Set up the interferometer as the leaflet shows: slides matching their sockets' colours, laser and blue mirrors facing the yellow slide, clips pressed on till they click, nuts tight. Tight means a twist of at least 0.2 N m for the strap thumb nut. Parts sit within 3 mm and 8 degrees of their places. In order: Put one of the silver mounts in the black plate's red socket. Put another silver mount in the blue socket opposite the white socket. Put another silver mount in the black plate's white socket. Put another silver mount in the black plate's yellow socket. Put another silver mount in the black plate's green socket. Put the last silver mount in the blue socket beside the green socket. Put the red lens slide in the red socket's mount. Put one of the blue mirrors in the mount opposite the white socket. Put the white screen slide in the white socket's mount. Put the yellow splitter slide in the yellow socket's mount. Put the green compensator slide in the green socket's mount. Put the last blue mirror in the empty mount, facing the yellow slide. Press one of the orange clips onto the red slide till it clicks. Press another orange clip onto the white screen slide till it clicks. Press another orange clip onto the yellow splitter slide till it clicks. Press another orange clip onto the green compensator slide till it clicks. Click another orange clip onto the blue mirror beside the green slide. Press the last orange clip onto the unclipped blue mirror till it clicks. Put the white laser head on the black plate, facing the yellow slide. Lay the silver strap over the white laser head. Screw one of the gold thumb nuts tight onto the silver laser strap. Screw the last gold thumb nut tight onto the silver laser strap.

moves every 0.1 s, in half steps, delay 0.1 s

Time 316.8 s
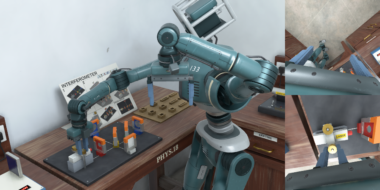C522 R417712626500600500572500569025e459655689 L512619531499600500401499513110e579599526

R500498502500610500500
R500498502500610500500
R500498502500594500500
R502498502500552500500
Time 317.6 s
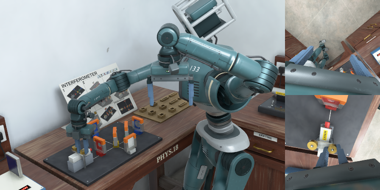C522 R417712626500600500595500470025e459657688 L512619531499600500401499513110e579599526

hold
R500500500
R500500500500496500500
R500500500500460500500
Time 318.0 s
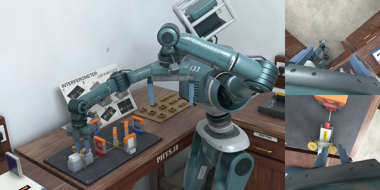C522 R417712626500600500595500470033e459657689 L512619532499600500401499513110e579599526

R500500500500416500500
R500500500500392500500
R500500500500386500500
R500500500500386500500
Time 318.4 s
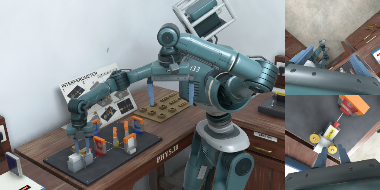C522 R417712626500600500598500521033e459656689 L512619531499600500401499513110e579599526

R500498500500386500500
R500500500500386500500
R500500500500386500500
R500500500500386500500
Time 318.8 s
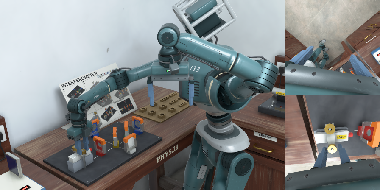C522 R417711626500600499548500588033e458654689 L512619531499600500401499513110e579599526

R500498500500386502500
R500500500500386502500
R500500500500386500500
R500500500500386500500
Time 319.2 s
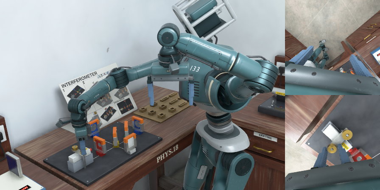C522 R417711626500600500465500594033e458652689 L512619531499600500401499513110e579599526

R500500500500384500500
R500498500500386500500
R500498500500386500500
R500500500500386500500
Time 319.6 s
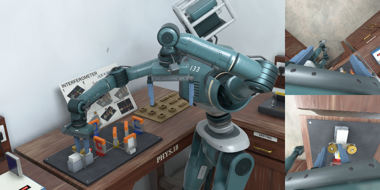C522 R417711626500600500406500534033e458651689 L512619532499600500401499513110e579599526

R500500500500386500500
R500500500500386500500
R502500500500386500500
R500500500500386500500
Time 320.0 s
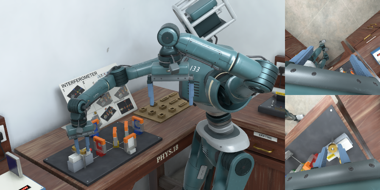C522 R417711626500600500413500451033e458650689 L512619531499600500401499513110e579599526

R500498500500388500500
R500498500500424500500
R500500500500470500500
R500500500500494500500
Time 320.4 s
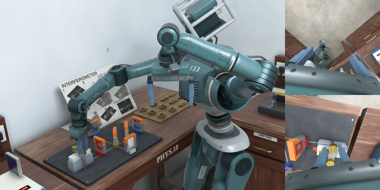C522 R417711626500600500469500405033e457649689 L512619531499600500401499513110e579599526

hold
R500500500500500500467
hold
hold
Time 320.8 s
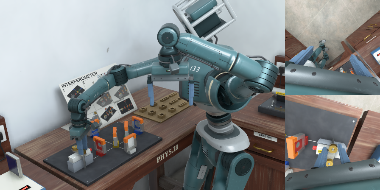C522 R417711626500600500472499404028e457649689 L512619531499600500401499513110e579599526

hold
R500500502500504500500
R500500502500542500500
R500500502500588500500
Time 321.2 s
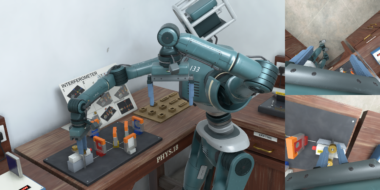C522 R417711626500600499471499404025e457649689 L512619531499600500401499513110e579599526

R500502502500614500500
R500502502500620498500
R500502502500620498500
R500502502500620500500
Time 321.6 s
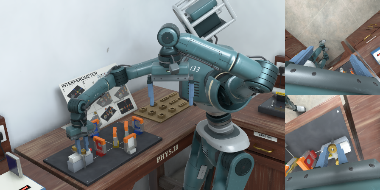C522 R417711626500600499413500450025e458650689 L512619531499600500401499513110e579599526

R502502502500620500500
R502502502500620500500
R502502502500620498500
R502502502500620498500
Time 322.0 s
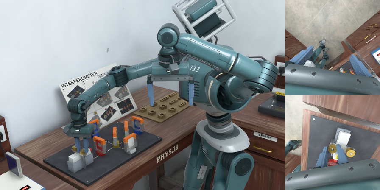C522 R417711626499600499407500536025e458651689 L512619531499600500401499513110e579599526

R502502502500622498500
R500502500500622500500
R498504498500622500500e504514496
R498502500500618498500
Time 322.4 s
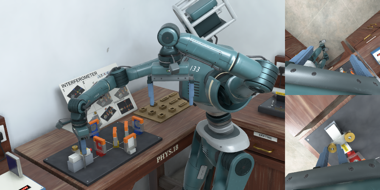C522 R417711626500600499470501595025e458652690 L512619532499600500401499513110e579599526

R500502500500582498500
R500502500500534500500
hold
hold
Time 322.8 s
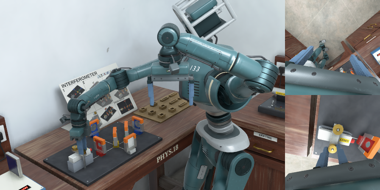C522 R417711626500600499527501596024e458654689 L512619531499600500401499513110e579599526

R500502500500502500518
hold
hold
hold
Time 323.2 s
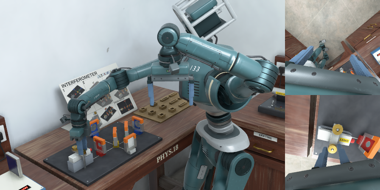C522 R417712626500600500528500596034e458654689 L512619531499600500401499513110e579599526

hold
hold
R489474507500500500496
R476454520
